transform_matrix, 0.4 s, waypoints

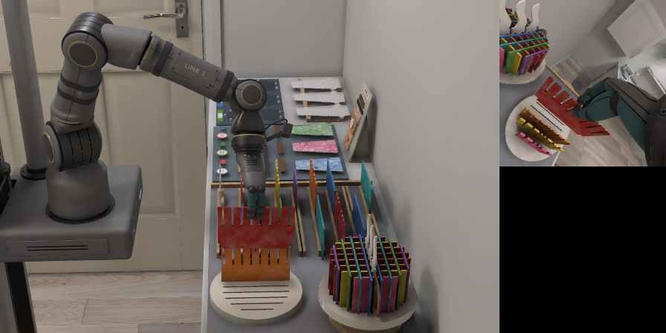R 436 -214 1002, 0 0 -100, -1 -100 0, 0, tips 13 33 105, 19 44 105, 3 44 104. Base. Camera 390 -1490 1811, 2 87 -49, 100 -3 0
matrix: 1.000 -0.007 0.003 0.436 -0.007 -1.000 0.003 -0.214 0.003 -0.003 -1.000 1.002; gripper: 0.000; thumb: 0.013 0.033 0.105; index: 0.019 0.044 0.105; middle: 0.003 0.044 0.104
base: 0.000 0.000 0.000

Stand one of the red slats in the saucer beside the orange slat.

matrix: 1.000 0.003 0.022 0.435 0.002 -0.999 0.048 -0.215 0.022 -0.048 -0.999 0.953; thumb: 0.014 0.046 0.100; index: 0.018 0.037 0.102; middle: 0.004 0.039 0.101
